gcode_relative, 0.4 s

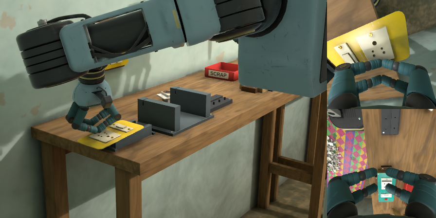R 394 -432 144, 0 0 -100, 100 0 0, 14, tips 19 -15 109, 19 15 109, -19 15 109, -19 -15 110. L 486 140 26, 10 -11 -99, 37 93 -6, 0, tips 19 7 108, 19 -5 109, -19 -5 107, -19 5 108. Base. Camera -313 898 434, 59 -75 -31, -79 -62 0

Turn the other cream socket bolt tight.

T1 G91 G1 X0.0 Y0.0 Z0.0 A0.0 B0.0 C0.0 S13.4
T2 G91 G1 X-3.0 Y-4.5 Z0.7 A0.0 B-1.2 C-16.6 S0.0
